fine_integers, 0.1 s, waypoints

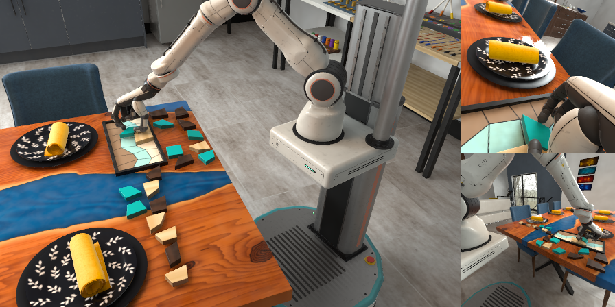R 549 -512 23, 20 15 -97, 61 -79 1, 19, tips 24 38 155, 24 94 157, 9 64 89, -15 60 80, -31 60 72. Base. Camera 897 762 798, -44 -69 -57, -84 54 0
54868,-51163,2304,-28779,-9838,-3743,1941,2443,3818,15463,2438,9391,15669,915,6388,8857,-1468,6012,7992,-3139,5969,7237,0,0,0

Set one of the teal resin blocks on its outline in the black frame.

54853,-51122,2358,-28813,-9812,-3742,2323,2436,3518,15483,2434,9713,15695,918,6390,8847,-1501,6054,7983,-3081,5966,7223,-2,54,0
